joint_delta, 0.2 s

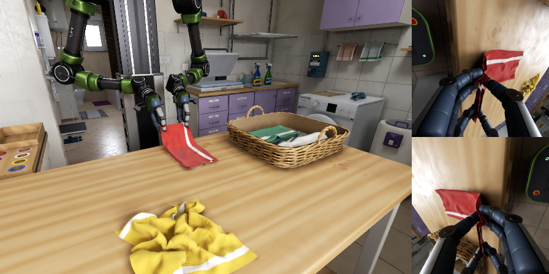R joints -52 -32 119 -65 -48 -98, 354 -55 965, 48 13 -87, -88 0 -48, 0, tips 0 -5 147, 12 7 147, -12 7 148. L joints -53 -32 119 -65 -49 -98, 354 52 966, 48 -13 -87, 88 0 48, 0, tips 0 7 146, 12 -5 147, -12 -4 148. Torso joints 778. Base. Camera 1190 -361 1263, -79 49 -36, 53 85 0

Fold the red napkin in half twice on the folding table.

R608546556729493251500t500519490i500487494m500484492 L605544555719496260500t500482491i500512494m500516492 B500500500
